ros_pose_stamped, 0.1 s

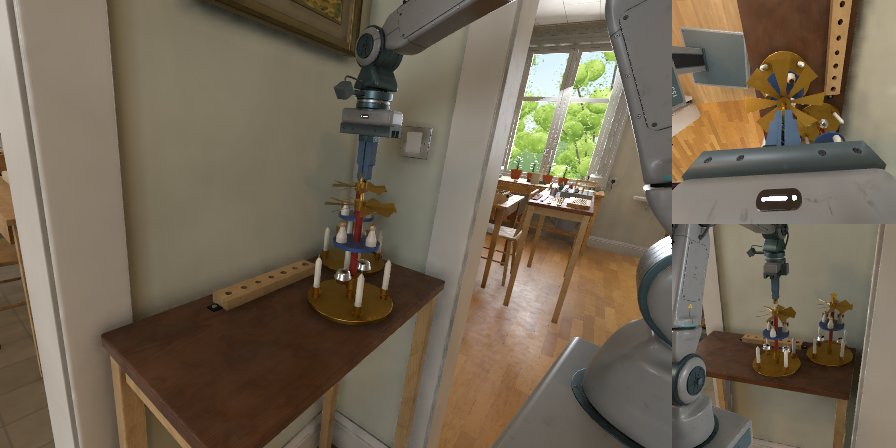R 552 -3 289, 0 0 -100, 99 17 0, 2. Base. Camera 103 500 369, 69 -67 -27, -67 -73 9
pose: {position: {x: 0.5519, y: -0.0033, z: 0.2895}, orientation: {x: -0.644, y: -0.765, z: 0.000, w: 0.000}}
gripper: {position: 0.0017}
base: {forward: 0.0000, left: 0.0000, turn_left: 0.000}

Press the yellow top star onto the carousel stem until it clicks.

pose: {position: {x: 0.5519, y: -0.0033, z: 0.2869}, orientation: {x: -0.646, y: -0.764, z: 0.000, w: 0.000}}
gripper: {position: 0.0000}
